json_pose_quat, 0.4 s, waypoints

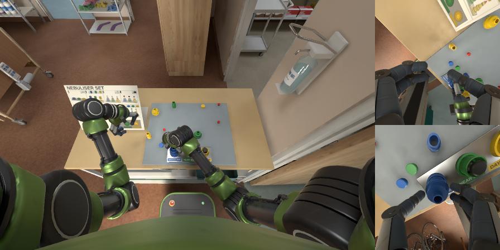R 402 79 910, -1 -4 -100, -45 -89 4, 48, tips 0 -33 146, 12 32 146, -12 32 146. L 451 293 1066, 0 0 -100, 72 -69 1, 34, tips 0 26 130, 12 -25 131, -12 -25 130. Base. Head 0 60. Camera 99 1 1711, 50 0 -87, 0 -100 0
{"right": {"position": [0.402, 0.079, 0.910], "rotation": [0.019, 0.973, -0.229, -0.003], "gripper": 0.048, "thumb": [0.000, -0.033, 0.146], "index": [0.012, 0.032, 0.146], "middle": [-0.012, 0.032, 0.146]}, "left": {"position": [0.451, 0.293, 1.066], "rotation": [0.002, 0.920, 0.391, 0.001], "gripper": 0.034, "thumb": [0.000, 0.026, 0.130], "index": [0.012, -0.025, 0.131], "middle": [-0.012, -0.025, 0.130]}, "base": [0.000, 0.000, 0.000], "head": [0.000, 1.050]}

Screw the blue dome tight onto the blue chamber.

{"right": {"position": [0.401, 0.080, 0.911], "rotation": [0.016, 0.981, 0.193, 0.003], "gripper": 0.047, "thumb": [0.000, -0.030, 0.145], "index": [0.012, 0.030, 0.146], "middle": [-0.012, 0.030, 0.146]}, "left": {"position": [0.452, 0.292, 1.066]}, "head": [-0.002, 1.050]}
